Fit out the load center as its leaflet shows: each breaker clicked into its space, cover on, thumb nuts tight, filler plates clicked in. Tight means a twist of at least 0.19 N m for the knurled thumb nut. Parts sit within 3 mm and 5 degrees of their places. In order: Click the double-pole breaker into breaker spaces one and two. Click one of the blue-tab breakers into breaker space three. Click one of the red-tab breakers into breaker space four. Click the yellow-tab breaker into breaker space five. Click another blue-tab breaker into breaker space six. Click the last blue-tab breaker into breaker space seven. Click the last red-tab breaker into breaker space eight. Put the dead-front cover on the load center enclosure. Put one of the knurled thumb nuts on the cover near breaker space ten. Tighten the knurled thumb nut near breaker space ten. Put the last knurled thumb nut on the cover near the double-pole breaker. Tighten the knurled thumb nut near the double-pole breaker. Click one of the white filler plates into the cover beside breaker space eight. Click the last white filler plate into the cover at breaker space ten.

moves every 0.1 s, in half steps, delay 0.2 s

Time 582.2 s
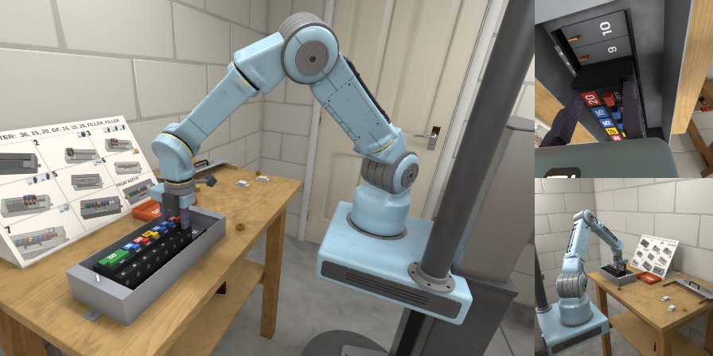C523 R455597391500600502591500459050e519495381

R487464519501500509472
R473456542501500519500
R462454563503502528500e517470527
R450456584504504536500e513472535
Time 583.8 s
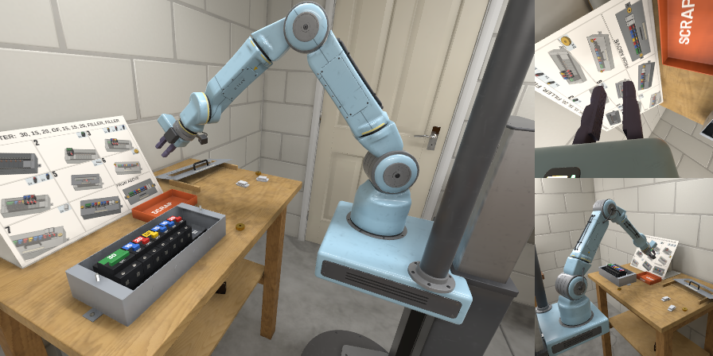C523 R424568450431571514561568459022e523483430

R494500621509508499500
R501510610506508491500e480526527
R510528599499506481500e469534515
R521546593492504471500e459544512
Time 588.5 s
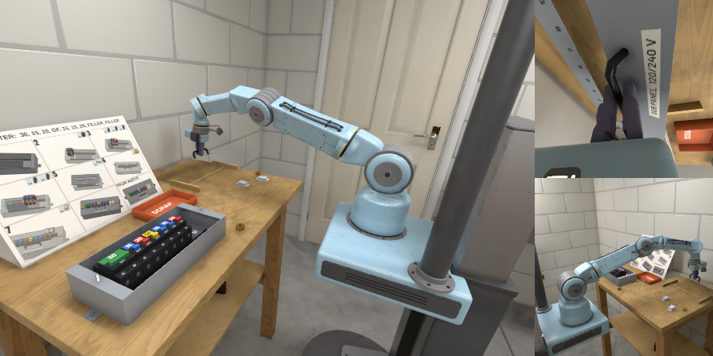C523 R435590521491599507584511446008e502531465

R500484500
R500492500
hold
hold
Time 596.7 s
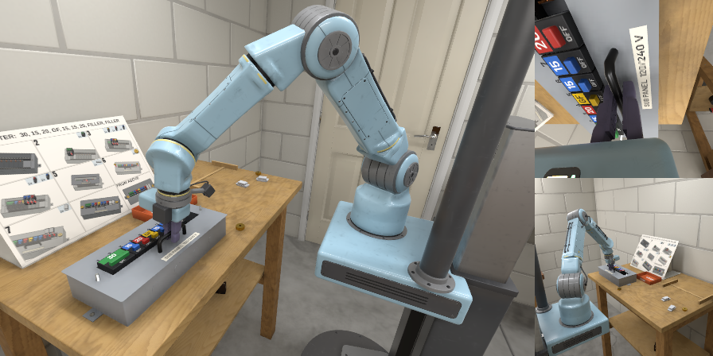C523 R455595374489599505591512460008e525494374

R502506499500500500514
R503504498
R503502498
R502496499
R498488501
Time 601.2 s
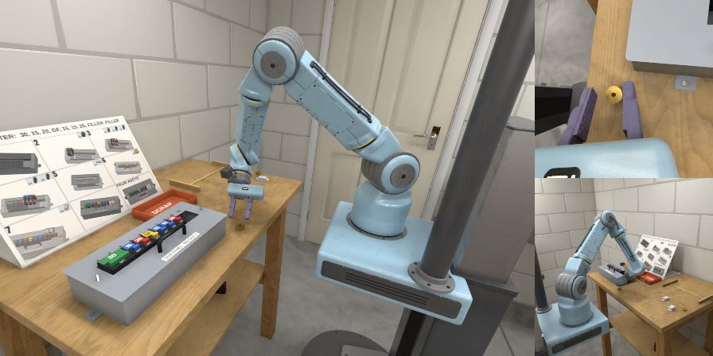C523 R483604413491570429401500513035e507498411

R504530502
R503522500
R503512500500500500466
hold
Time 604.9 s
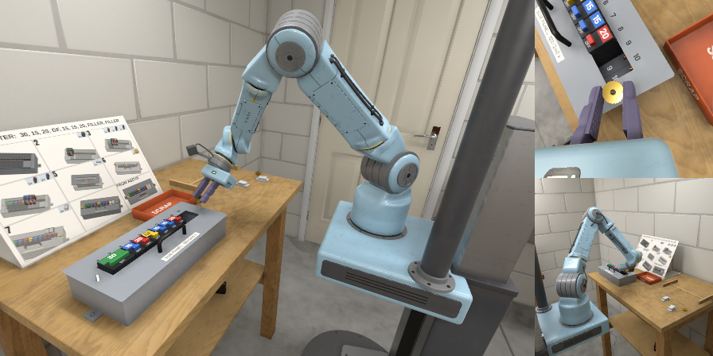C523 R458589413451570447427500568024e514494395

R500510500
R500510500
R501510502
R500512500
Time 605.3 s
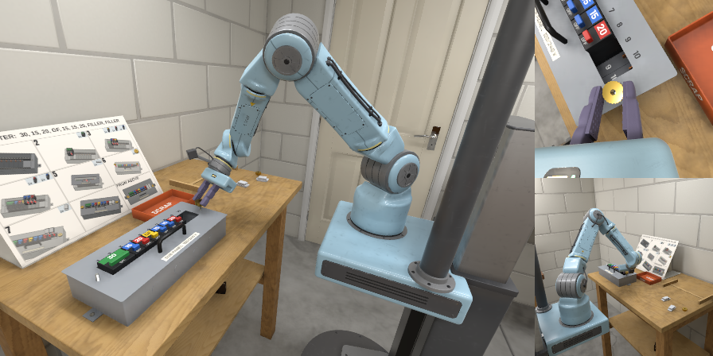C523 R458591413451569447427500568024e513495395

R500510500
R500510500
R500508500
R500500500
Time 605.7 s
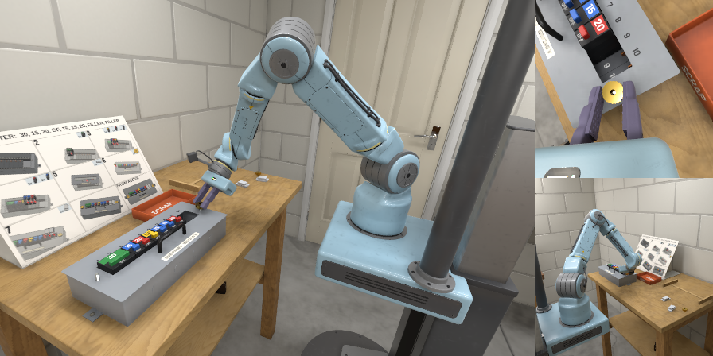C523 R458594413451569447427500568024e512496395

hold
hold
hold
hold
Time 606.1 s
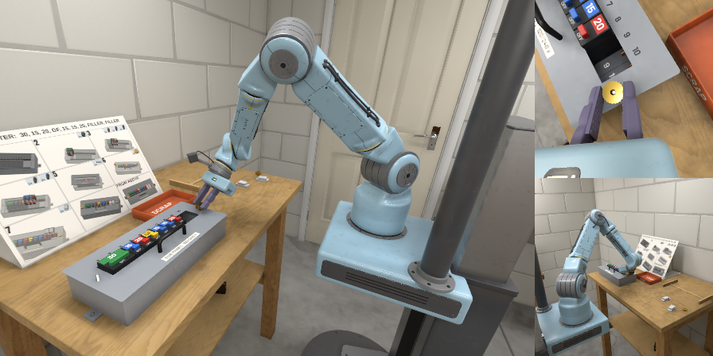C523 R458594413451569447427500568024e512496395

hold
R501498502502516499500
R502498503502536499500
R504500505500554500500
R504500505500566500500
R504500505500564500500
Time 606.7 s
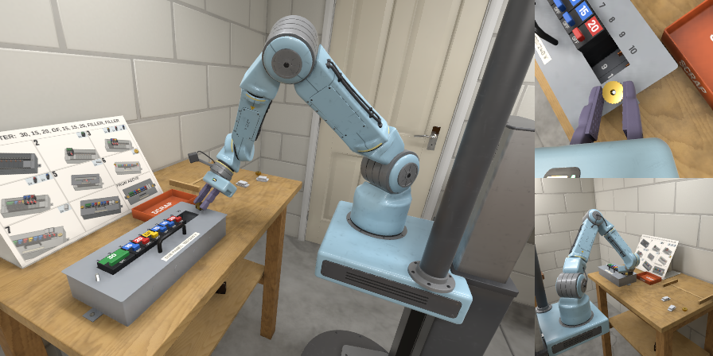C523 R458594414443570457440500580024e515496388

R505500504500552500514e530512426
R502500503500532500506
R501500502500508500500
R497500502500482500500
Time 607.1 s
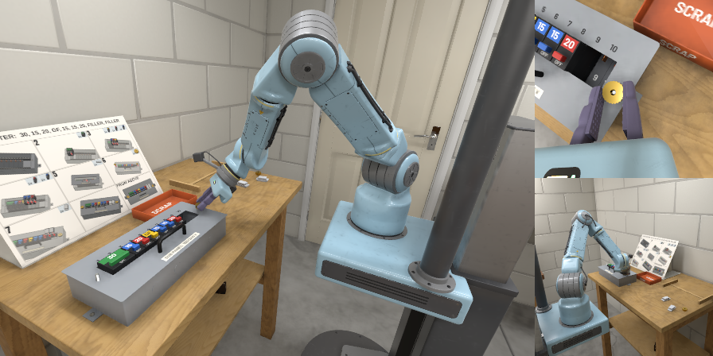C523 R459593415430570485478499598028e521497373

R493500500500460500500
R493500498500440500500
R495500496499430498500
R502502503497438500500
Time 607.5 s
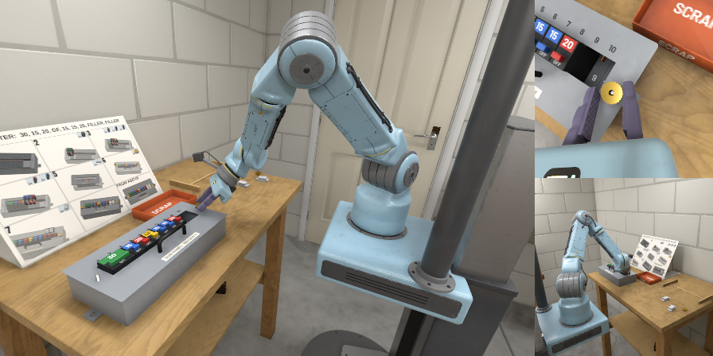C523 R458594415434570472461499592031e517496383

R510504510498456501500
R509502509500476500500
hold
hold
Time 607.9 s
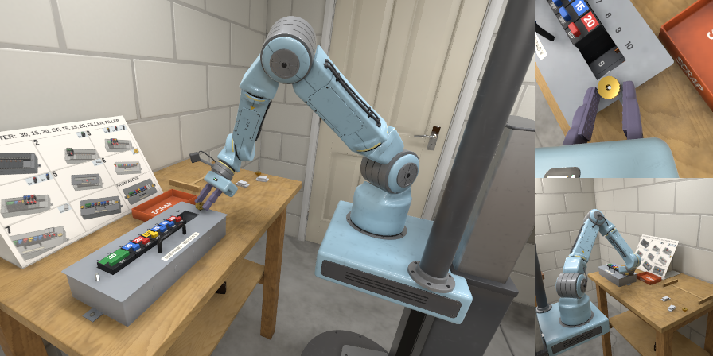C523 R459594416449570449429499570031e512496397

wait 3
R500502500
R499502498
R499502498
hold
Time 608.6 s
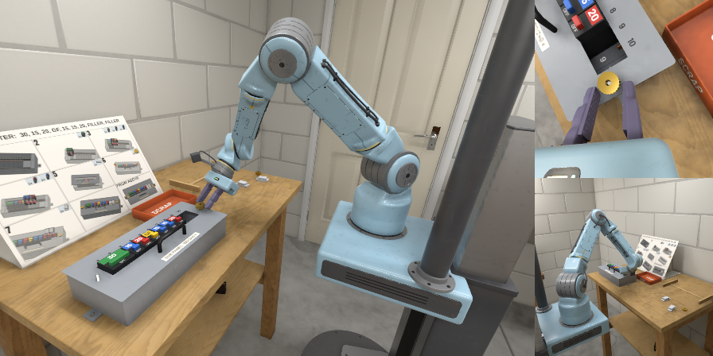C523 R459594416451570448427500569031e511496397

hold
hold
R483500480
R468502464
R481502467
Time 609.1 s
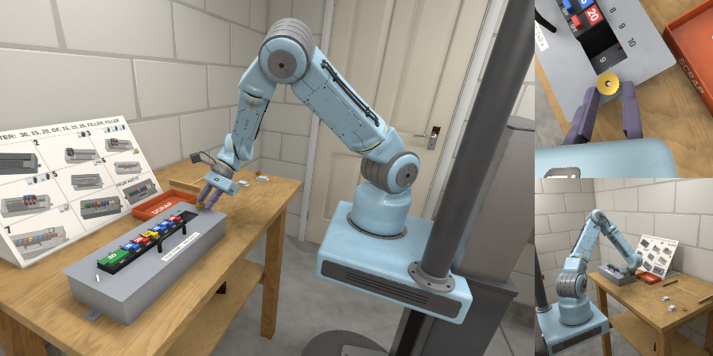C523 R459594415450570448428500569031e511496396

R504502485e504502485
R527500513e502496506
R541500529e500490524
R531500529e498494524
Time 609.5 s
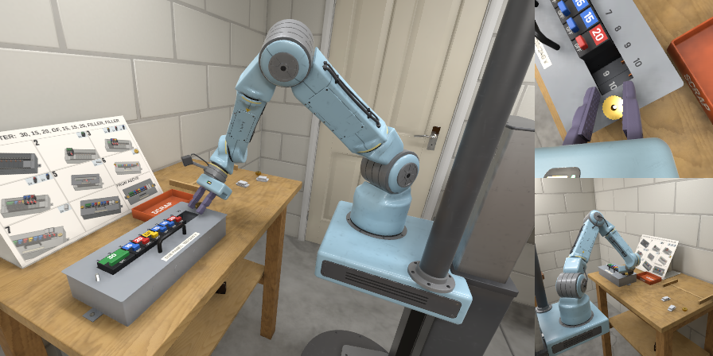C523 R455595410450570448428499569031e512497393

R505500511499498498500
R479500485
R466500470
R480500470
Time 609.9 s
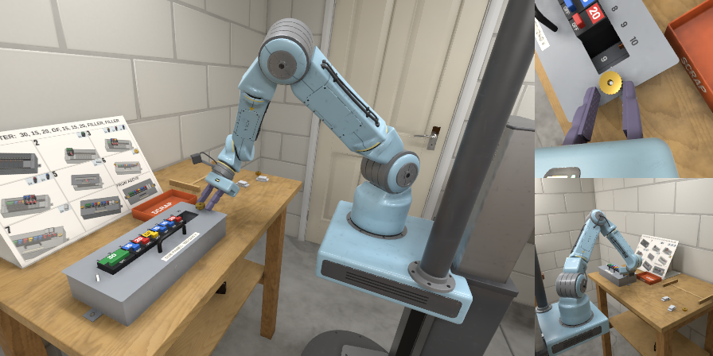C523 R459595415451570448427500569031e511497395

R505500484
R527498513
R541498529
R530498528
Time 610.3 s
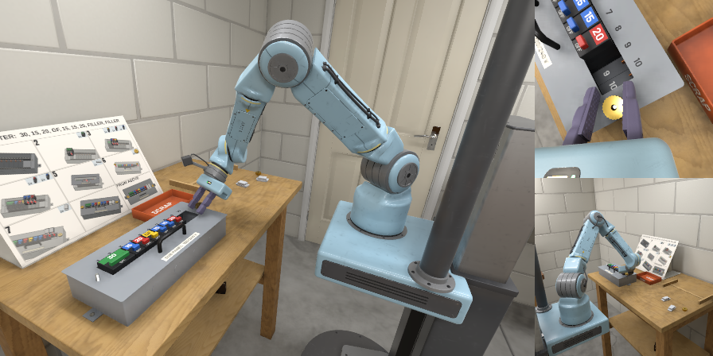C523 R455595411451570448427500569031e512497394

R505498511
R481500487
R468500469
R480500470e502508472
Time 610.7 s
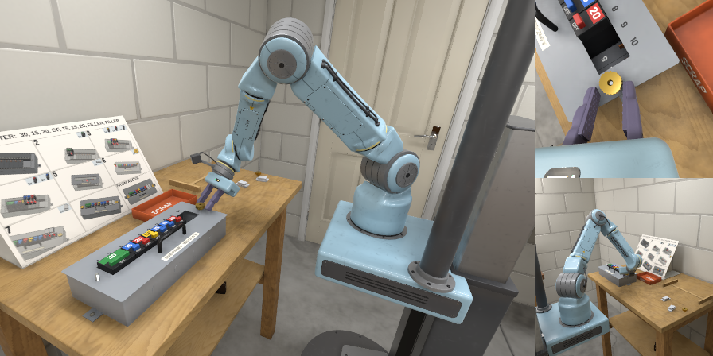C523 R459595415451570448427500569031e511497396

R504500485
R525500511
R540500528
R530500528
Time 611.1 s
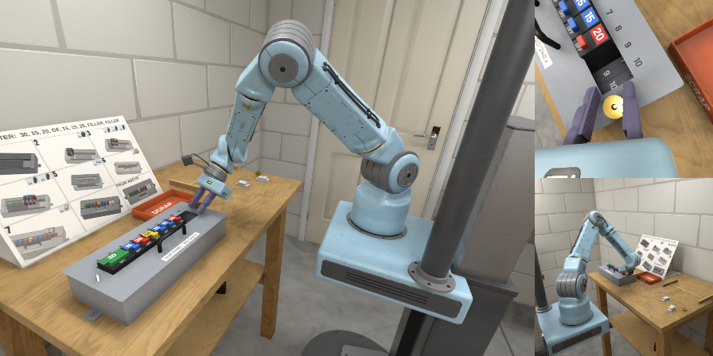C523 R455595411451570448427500569031e512497393

R507500512
R481500487
R469500471
R482500469
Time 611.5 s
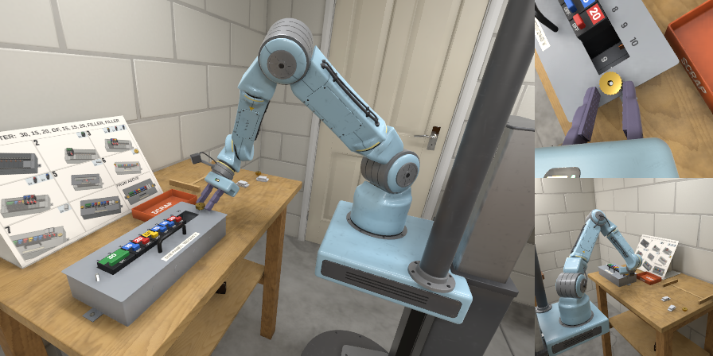C523 R459595415451570448427500569031e511497395

R504500485
R525500511
R539500526
R530500528
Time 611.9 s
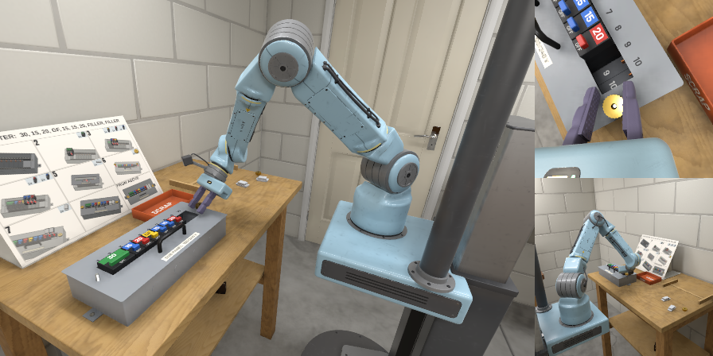C523 R455595411451570448427500569031e512497394

R507500512
R481500487e497512485
R469500471
R482500469
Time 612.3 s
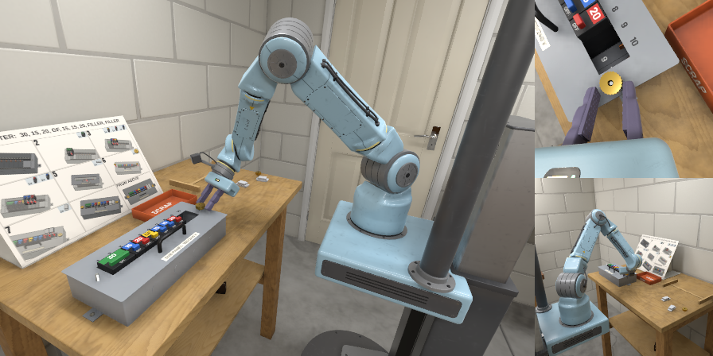C523 R459595415451570448427500569031e511497395

R505500486
R525500511
R539500526
R529500526
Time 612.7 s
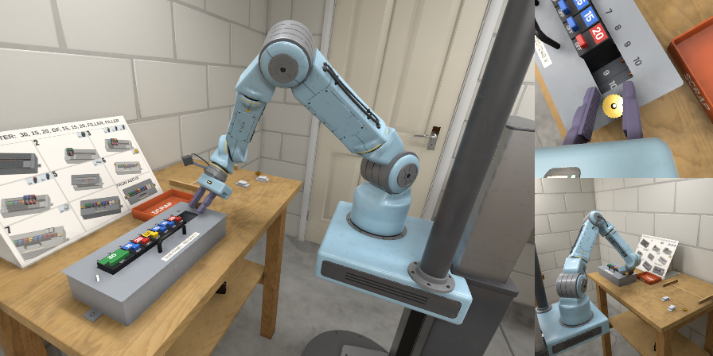C523 R456595411451570448427500569031e512497393

R505500511
R481500487
R469500471
R482500471
